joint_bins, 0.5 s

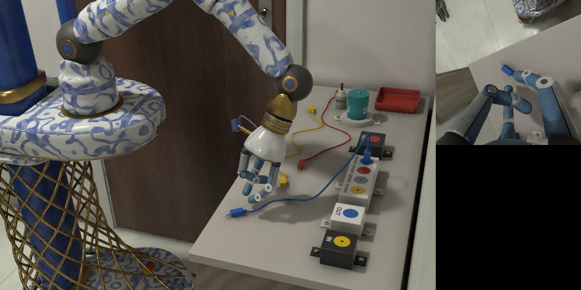R joints 3 55 -15 79 -11 64 -40, 519 -189 51, -34 -31 -89, 75 48 -46, 28, tips 0 28 102, 17 9 147, -17 10 146. Torso joints 535. Base. Camera 796 -1103 712, -30 82 -49, 95 31 -6

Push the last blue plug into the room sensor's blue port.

126 147 125 107 122 152 126 50 128 128 128 128 128 128 128 128 128 128 128 128 128
